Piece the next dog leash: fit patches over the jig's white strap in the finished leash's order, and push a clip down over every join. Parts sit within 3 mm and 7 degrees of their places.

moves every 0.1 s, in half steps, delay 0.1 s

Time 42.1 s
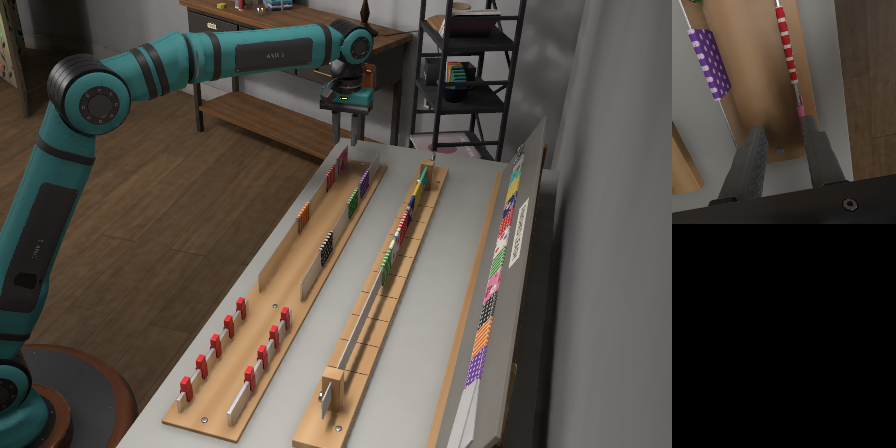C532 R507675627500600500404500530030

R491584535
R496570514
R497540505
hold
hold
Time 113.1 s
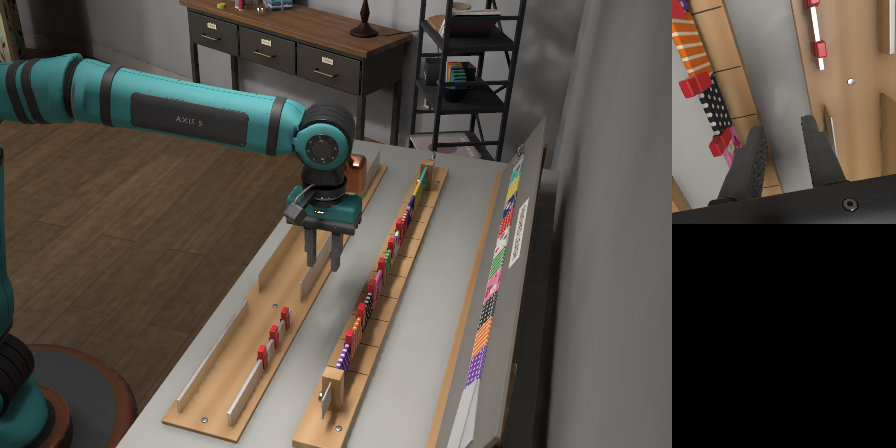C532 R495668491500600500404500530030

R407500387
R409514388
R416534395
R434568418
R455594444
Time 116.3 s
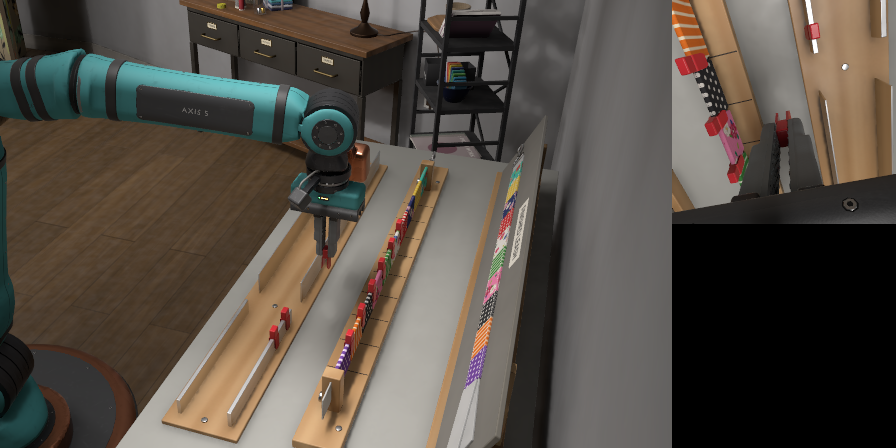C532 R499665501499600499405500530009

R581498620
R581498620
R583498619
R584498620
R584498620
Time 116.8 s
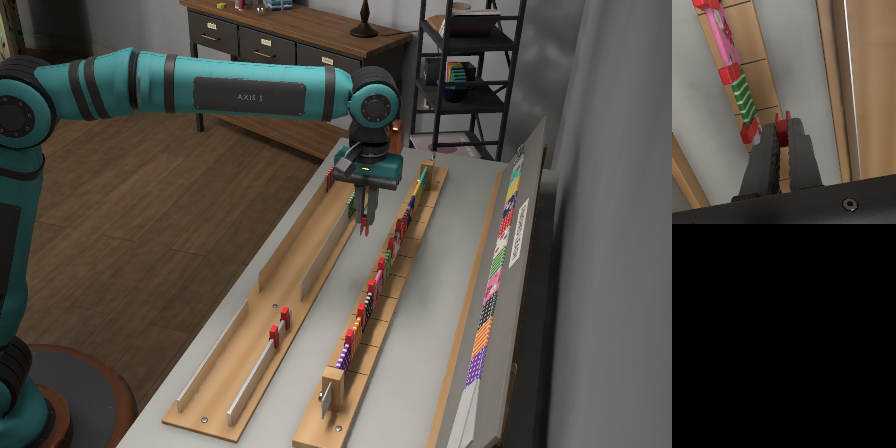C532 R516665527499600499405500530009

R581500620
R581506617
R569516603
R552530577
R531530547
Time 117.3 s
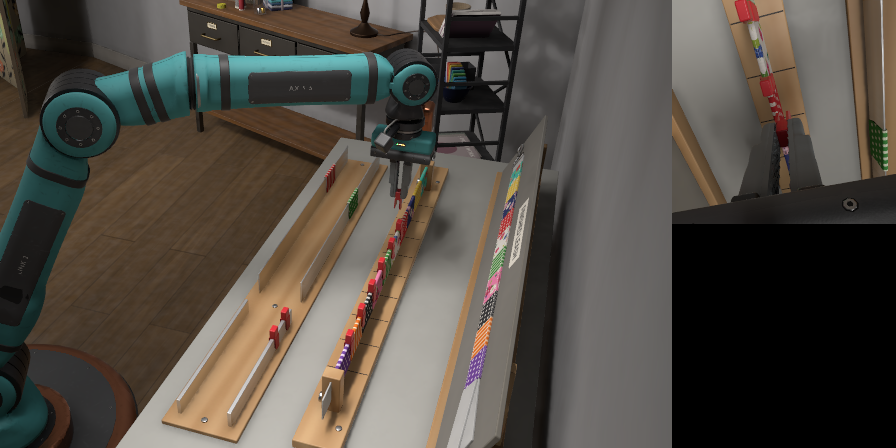C532 R533666552499600499405499530009

R512520522
hold
R497500501501500498500
hold
hold
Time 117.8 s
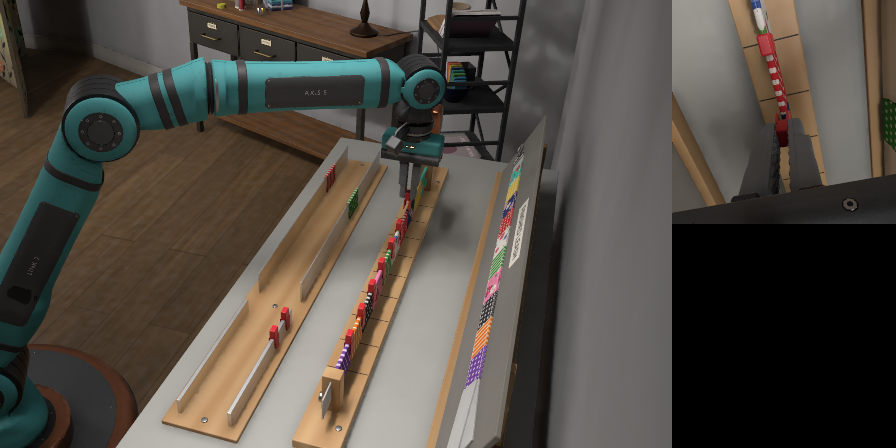C532 R537670558500600500404500530009

R497504501
R499514502
R499528502
R498536499
R498536499
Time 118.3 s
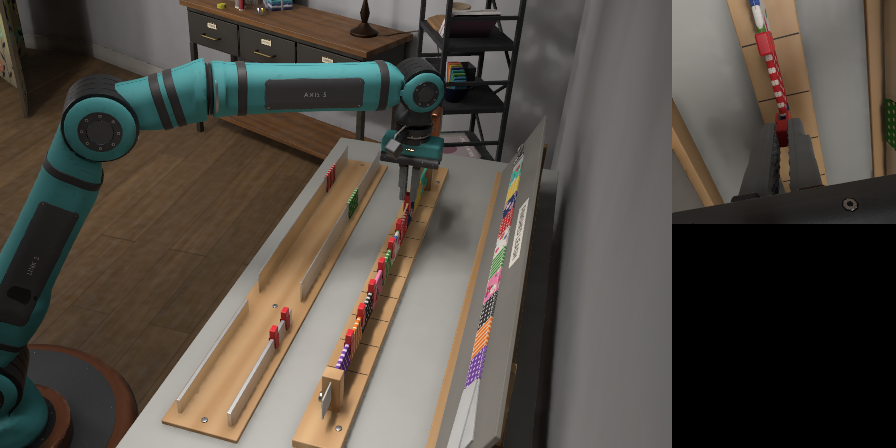C532 R537673558500600500404500530009

R497528498
R497516501
hold
hold
R497504501500500500521
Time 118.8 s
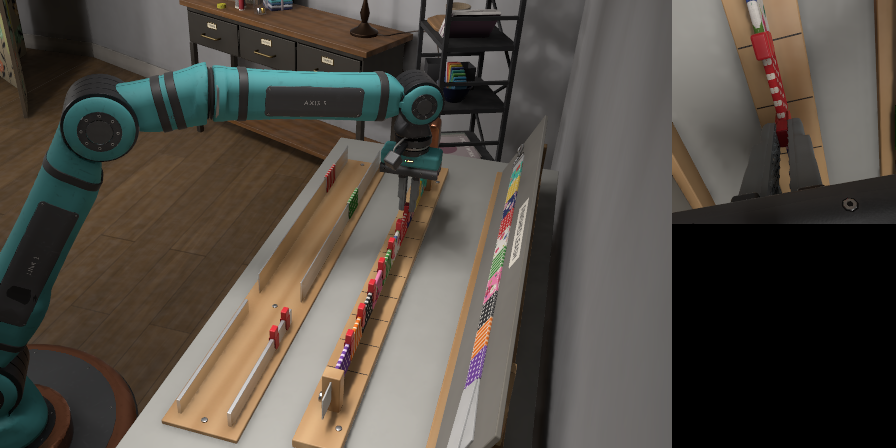C532 R537678558500600500404500530009

hold
hold
hold
R496490499
R497470498
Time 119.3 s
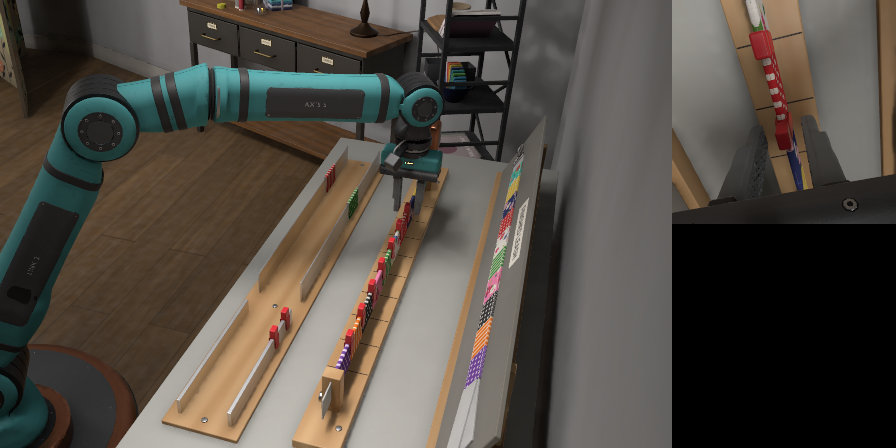C532 R537679558500600500404500530030

R493448493
R473436468
R450440438
R428458410
R419474397
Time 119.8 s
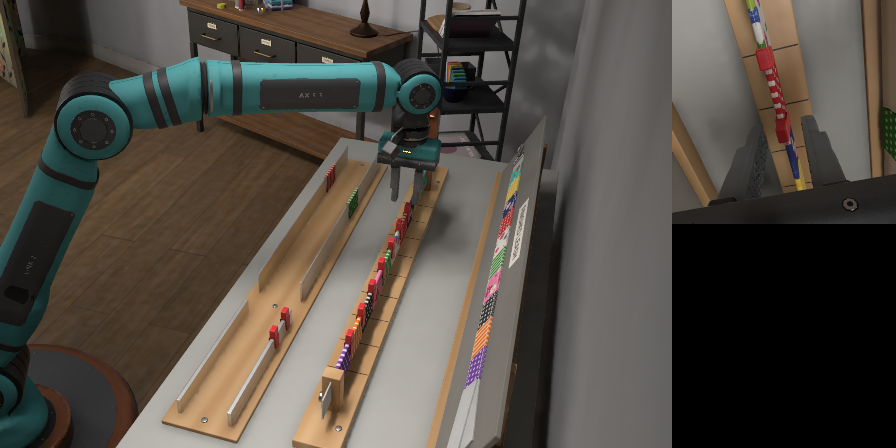C532 R534671554500600500405500530030

R415490392
R414494391
R412496390
R412496390
R414498391
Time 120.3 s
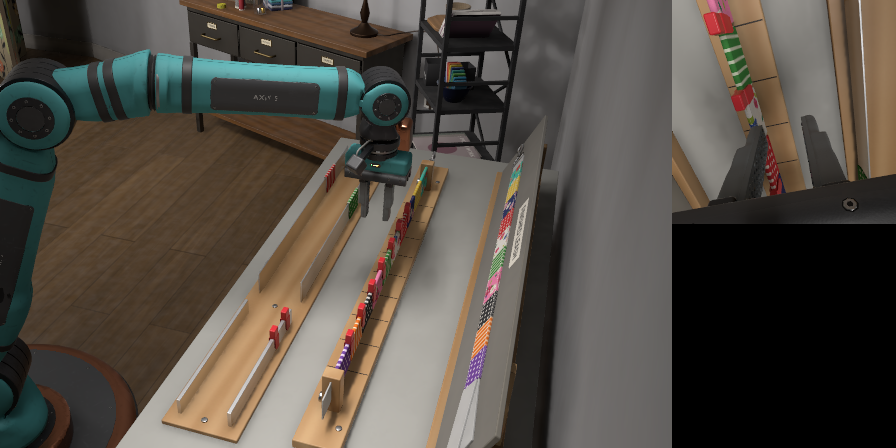C532 R518668531500600500404500530030

R415498389
R415496389
R413496388
R412496390
R412498390
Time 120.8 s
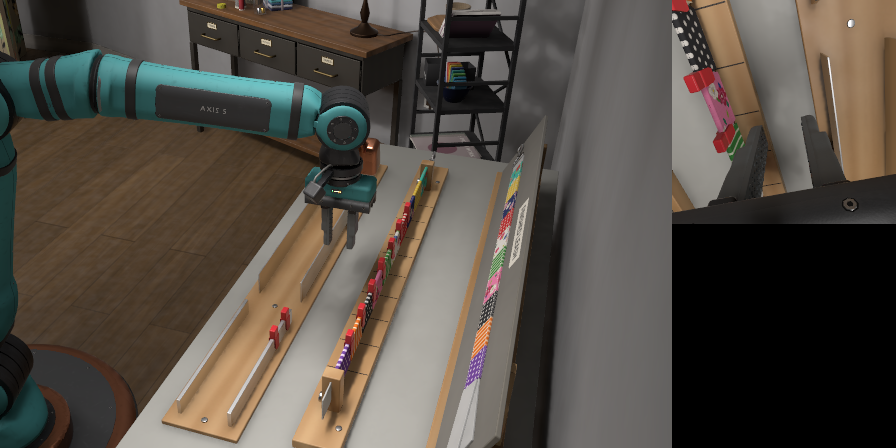C532 R501668508500600501404500530030

R414498391
R414502391
R419518394
R423538402
R443570427
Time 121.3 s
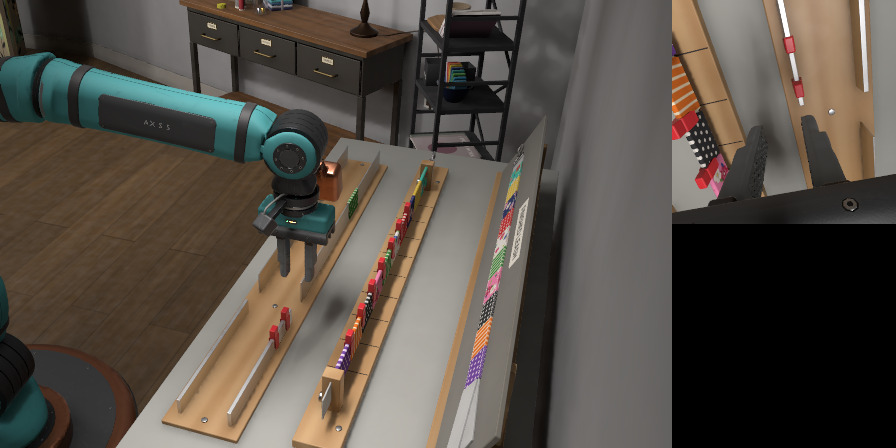C532 R484669485501600501404500530030

R461592453
R481592478499500502500
R491574492
R496542499
R497520501
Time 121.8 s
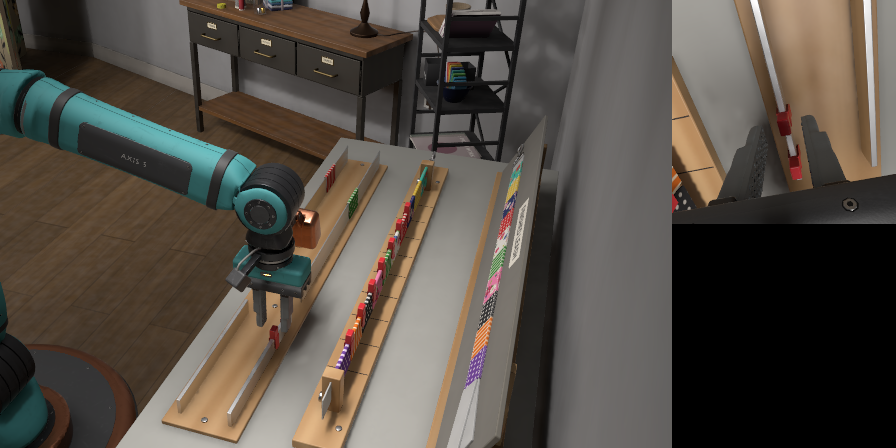C532 R477685474500600500404500530030

hold
hold
hold
R497496501500500500477
hold
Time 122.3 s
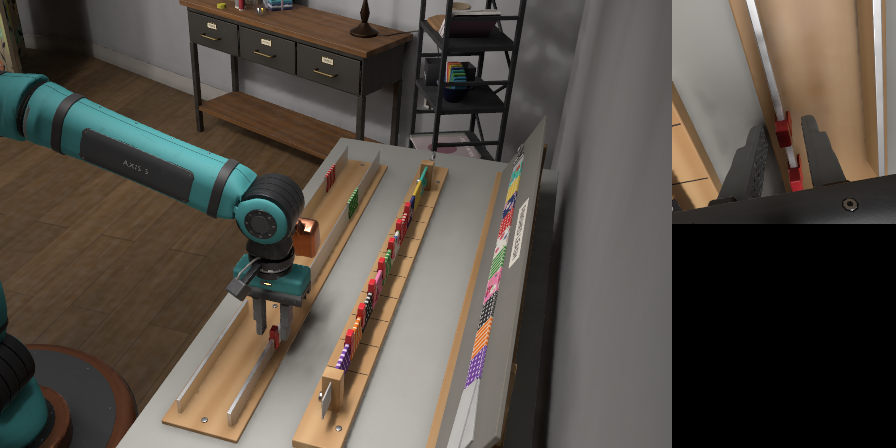C532 R477688474500600500404500530030

hold
hold
R498494499
R498472499500500500497
R500444500
R501408506
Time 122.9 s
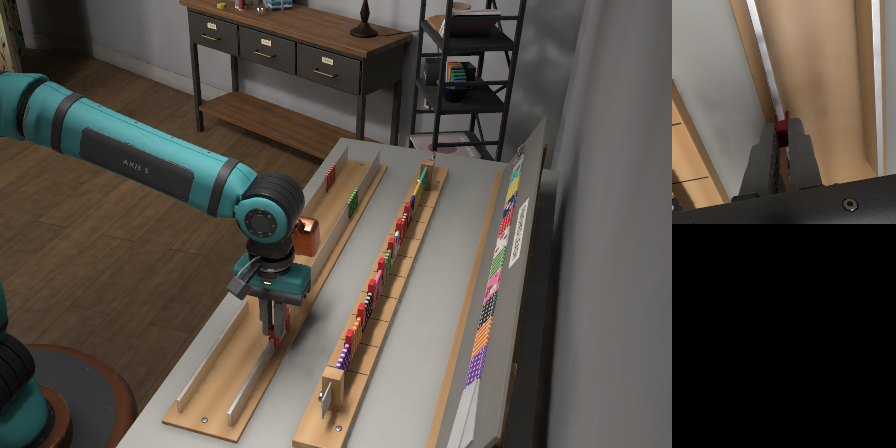C532 R477687474500600500404500530009

R507388514
R526392541
R546414568
R565448595
R575474609
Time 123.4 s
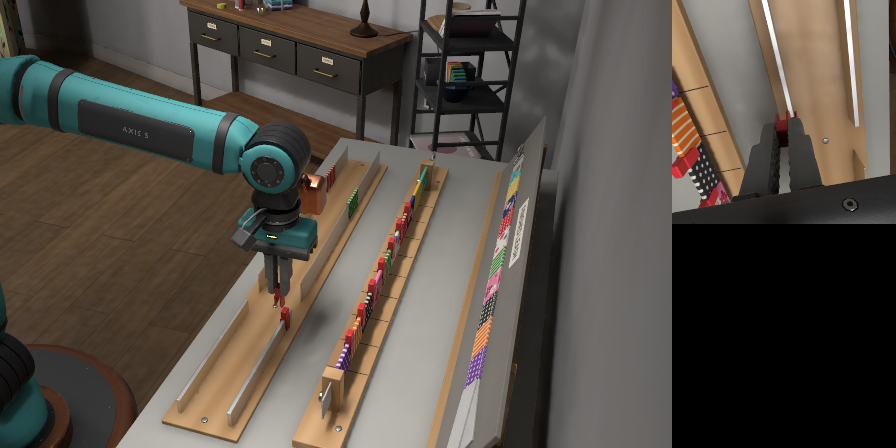C532 R480668480500600500404500530009

R578490615
R576496617
R576498617
R576498614
R578498615
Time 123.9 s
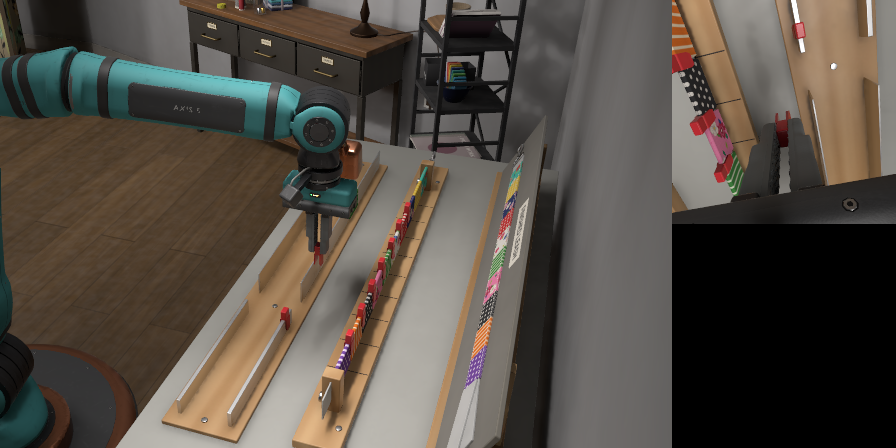C532 R496665503499600500405499530009

R578498615
R578498615
R576498614
R576498614
R576498614
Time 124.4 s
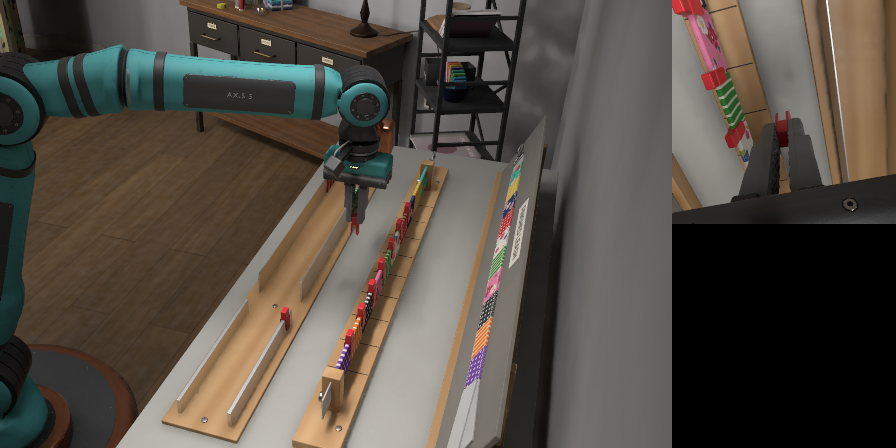C532 R512665528499600500405499530009

R578498615
R578498615
R578498615
R576498614501500498500
R575502611
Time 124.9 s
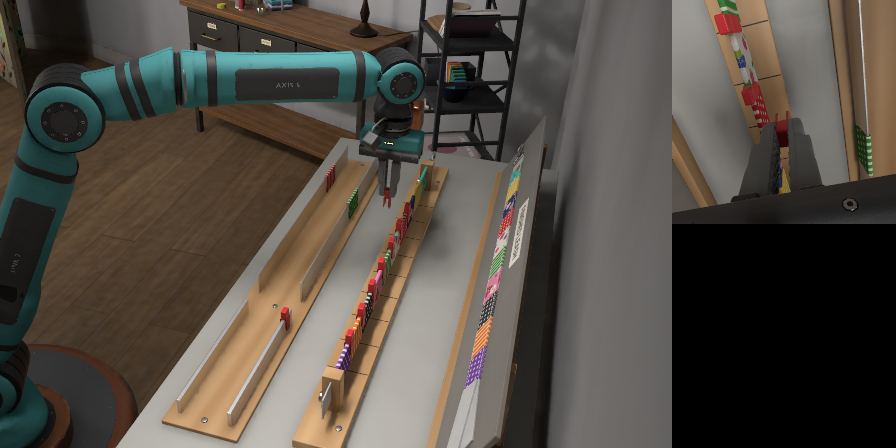C532 R528665552499600500405499530009

R571508606
R557522585
R538532558
R516526530
R504514512
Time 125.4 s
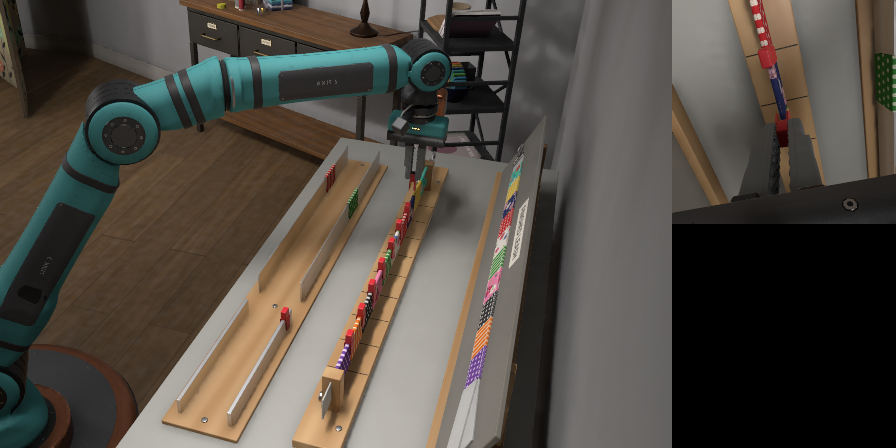C532 R541668573500600500405500530009

hold
hold
R498496499
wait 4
R497494501
hold
